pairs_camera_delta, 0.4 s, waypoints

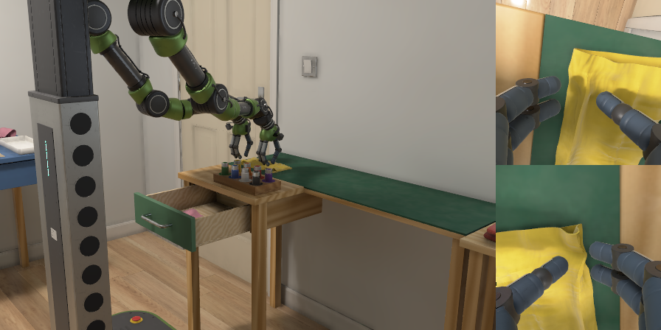R 89 -16 2195, 0 97 25, -78 16 -60, 19, tips 0 -18 145, 12 18 146, -12 18 146. L -26 -47 2323, 1 97 24, 68 -18 71, 32, tips 0 25 145, 12 -24 147, -12 -23 146. Base. Camera 1337, 0 -97 -24

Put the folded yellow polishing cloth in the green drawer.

R: position x=-4 y=+26 z=+12 rotation rx=-0.1 ry=+0.6 rz=-0.3 grip=+3 thumb thumb_x=+0 thumb_y=-2 thumb_z=+1 index index_x=+0 index_y=+1 index_z=+0 middle middle_x=+0 middle_y=+1 middle_z=+0 | L: position x=-5 y=+25 z=+10 rotation rx=+0.4 ry=-0.2 rz=+0.0 grip=-1 thumb thumb_x=+0 thumb_y=+0 thumb_z=+0 index index_x=+0 index_y=+0 index_z=+0 middle middle_x=+0 middle_y=+1 middle_z=+0 | base forward=+0 left=+0 turn_left=+0.0
